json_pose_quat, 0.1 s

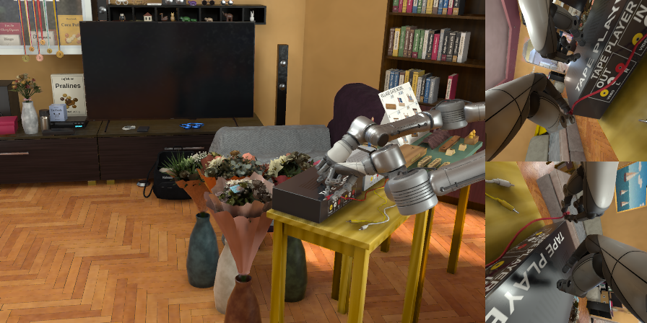R 796 118 112, 57 3 -82, -6 100 0, 7, tips 16 34 134, 17 67 136, 7 47 81, -11 43 72. L 699 243 112, 28 53 -80, -96 16 -23, 0, tips 17 -40 134, 17 -61 136, 7 -48 69, -11 -47 61. Base. Camera 10 1738 795, 54 -77 -33, -82 -58 1
{"right": {"position": [0.796, 0.118, 0.112], "rotation": [0.299, -0.028, 0.954, 0.009], "gripper": 0.007, "thumb": [0.016, 0.034, 0.134], "index": [0.017, 0.067, 0.136], "middle": [0.007, 0.047, 0.081], "ring": [-0.011, 0.043, 0.072]}, "left": {"position": [0.699, 0.243, 0.112], "rotation": [0.300, -0.640, 0.699, 0.107], "gripper": 0.000, "thumb": [0.017, -0.040, 0.134], "index": [0.017, -0.061, 0.136], "middle": [0.007, -0.048, 0.069], "ring": [-0.011, -0.047, 0.061]}, "base": [0.000, 0.000, 0.000]}

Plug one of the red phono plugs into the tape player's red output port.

{"right": {"position": [0.795, 0.118, 0.113], "thumb": [0.015, 0.034, 0.134], "index": [0.016, 0.067, 0.136], "middle": [0.007, 0.046, 0.080], "ring": [-0.011, 0.044, 0.071]}, "left": {"position": [0.682, 0.232, 0.110], "rotation": [0.307, -0.580, 0.750, 0.081], "thumb": [0.020, -0.069, 0.121], "index": [0.023, -0.030, 0.120], "middle": [0.007, -0.049, 0.068], "ring": [-0.011, -0.047, 0.060]}}
